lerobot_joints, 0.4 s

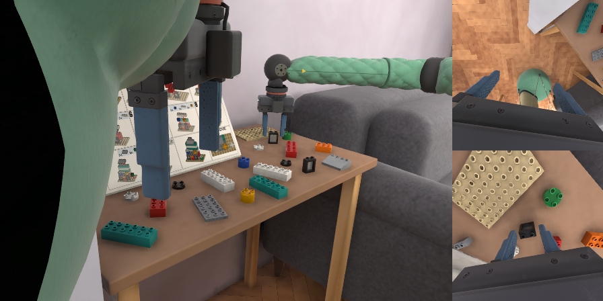R joints 81 53 -82 100 -95 91 -87, 800 -314 778, 0 0 -100, -73 -68 0, 46. L joints 79 93 -51 141 112 -106 76, 407 434 995, 0 0 -100, 41 -91 0, 110. Torso joints 479. Base. Camera 177 645 1113, 62 -71 -34, -75 -66 3
{"right_j1.pos": 81.5, "right_j2.pos": 52.9, "right_j3.pos": -82.4, "right_j4.pos": 99.6, "right_j5.pos": -94.8, "right_j6.pos": 91.3, "right_j7.pos": -86.9, "right_grip.pos": 42, "left_j1.pos": 78.7, "left_j2.pos": 92.8, "left_j3.pos": -51.1, "left_j4.pos": 140.9, "left_j5.pos": 112.3, "left_j6.pos": -106.2, "left_j7.pos": 75.6, "left_grip.pos": 100, "t1.pos": 478.5, "forward.pos": 0.0, "left.pos": 0.0, "turn_left.pos": 0.0}

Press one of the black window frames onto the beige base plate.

{"right_j1.pos": 80.7, "right_j2.pos": 52.8, "right_j3.pos": -82.6, "right_j4.pos": 99.5, "right_j5.pos": -95.5, "right_j6.pos": 90.5, "right_j7.pos": -86.9, "right_grip.pos": 42, "left_j1.pos": 78.7, "left_j2.pos": 92.8, "left_j3.pos": -51.1, "left_j4.pos": 140.9, "left_j5.pos": 112.3, "left_j6.pos": -106.2, "left_j7.pos": 75.5, "left_grip.pos": 100, "t1.pos": 478.6, "forward.pos": 0.0, "left.pos": 0.0, "turn_left.pos": 0.0}
